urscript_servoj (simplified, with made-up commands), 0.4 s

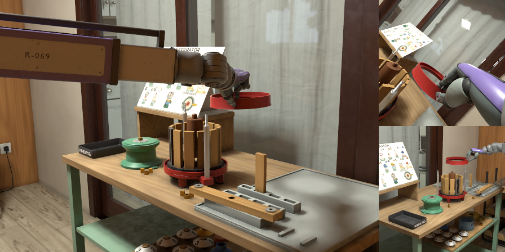R joints 16 83 106 72 -48 -84, 778 -41 287, 50 29 -82, 69 44 58, 2, tips 14 39 122, 23 56 122, 6 55 123, -8 29 63, -17 31 57. Torso joints 696. Base. Camera -13 -948 456, 56 80 -20, 82 -58 -2
servoj([0.2819, 1.4537, 0.106, 1.2587, -0.8354, -1.4701])
rq_move(250)
set_thumb([0.014, 0.039, 0.122])
set_index([0.023, 0.056, 0.122])
set_middle([0.006, 0.055, 0.123])
set_ring([-0.008, 0.029, 0.063])
set_little([-0.017, 0.031, 0.057])
set_torso([0.696])
set_base([0.000, 0.000, 0.0000])

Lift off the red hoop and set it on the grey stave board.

servoj([0.3678, 1.3738, 0.158, 1.3424, -0.7904, -1.5737])
rq_move(255)
set_thumb([0.016, 0.060, 0.113])
set_index([0.021, 0.048, 0.119])
set_middle([0.005, 0.044, 0.117])
set_little([-0.016, 0.031, 0.057])
set_base([0.000, 0.000, -0.0001])
